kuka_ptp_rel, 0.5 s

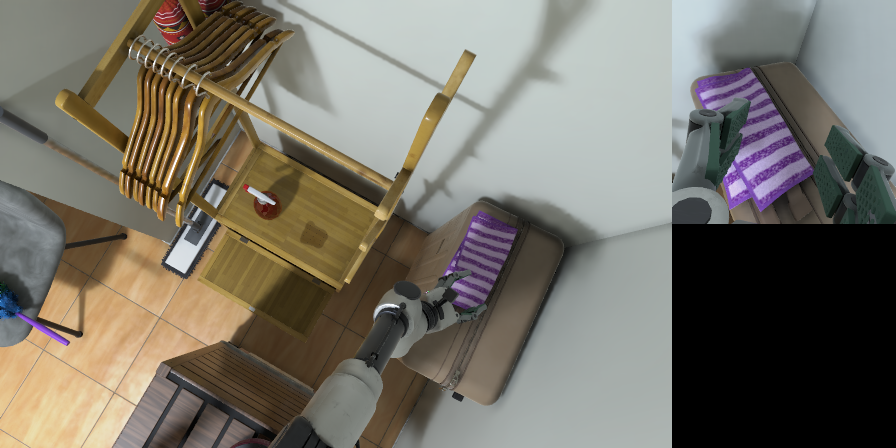R joints 9 27 111 71 -24 128, 874 -294 971, 65 -49 -58, -61 -79 -1, 70. Camera 704 -40 2202, 13 7 -99, 49 -87 1

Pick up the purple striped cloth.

PTP_REL {A1 0.45, A2 2.89, A3 -1.82, A4 -2.75, A5 -0.07, A6 2.65}
